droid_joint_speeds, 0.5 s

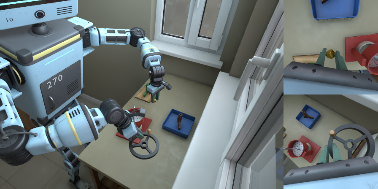R joints 93 30 -81 90 -105 64 14, 581 -63 236, 36 38 -85, 73 -69 -1, 13. L joints 95 50 -99 94 -96 75 27, 490 303 115, 1 0 -100, -30 -96 0, 29. Torso joints 496. Base. Camera 808 -501 877, -35 68 -64, 88 47 2

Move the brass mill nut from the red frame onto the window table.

[0.01, 0.00, 0.00, 0.01, 0.00, 0.00, 0.00, 1.00, -0.21, -0.01, -0.05, -0.20, -0.09, -0.23, 1.19, 1.00, -0.002, 0.000, 0.000, 0.000]
